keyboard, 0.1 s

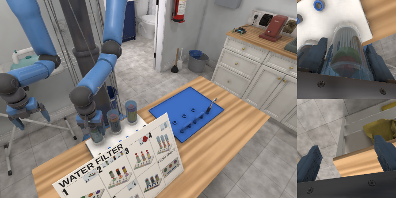R -504 579 435, 0 100 0, 88 0 47, 94. L -235 613 410, 0 100 0, -100 0 -3, 66. Base. Camera 727, 1 70 72, 100 -2 0

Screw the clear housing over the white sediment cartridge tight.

L> w1 q2 z6
